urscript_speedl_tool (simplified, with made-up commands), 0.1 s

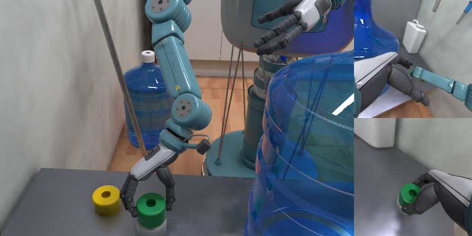R -54 554 494, 7 93 -35, -98 0 -19, 57, tips 15 12 124, 21 84 125, 4 84 125. L 177 230 677, -80 53 26, 22 -15 96, 96, tips 15 12 123, 21 -106 124, 4 -106 125. Camera 628, 0 55 84, 100 0 0

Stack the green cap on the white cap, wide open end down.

right: speedl(in_tool([-0.007, -0.001, 0.017, 0.00, 0.00, 0.00]), a=5)
right: rq_move(143)
right: set_thumb([0.000, 0.000, 0.000])
right: set_index([0.000, 0.000, 0.000])
right: set_middle([0.000, 0.000, 0.000])
left: speedl(in_tool([0.000, 0.000, 0.000, 0.00, 0.00, 0.00]), a=5)
left: rq_move(0)
left: set_thumb([0.000, 0.000, 0.000])
left: set_index([0.000, 0.000, 0.000])
left: set_middle([0.000, 0.000, 0.000])
